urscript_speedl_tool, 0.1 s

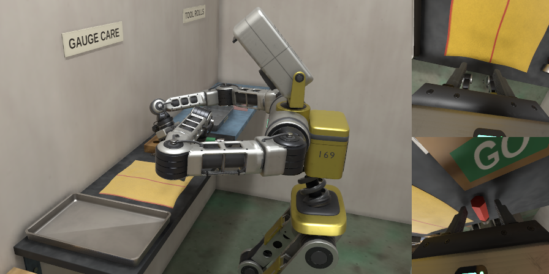R -97 669 1412, 43 86 -26, 52 0 86, 62. L -60 615 1151, -23 97 8, 31 0 95, 60. Base. Camera 1553, 0 39 92, 100 -1 0

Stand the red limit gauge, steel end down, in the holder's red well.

speedl(in_tool([0.000, 0.000, 0.000, 0.00, 0.00, 0.00]), a=5) # right
rq_move(111) # right
speedl(in_tool([0.000, 0.000, 0.000, 0.00, 0.00, 0.00]), a=5) # left
rq_move(116) # left
set_base([0.000, 0.000, 0.00])
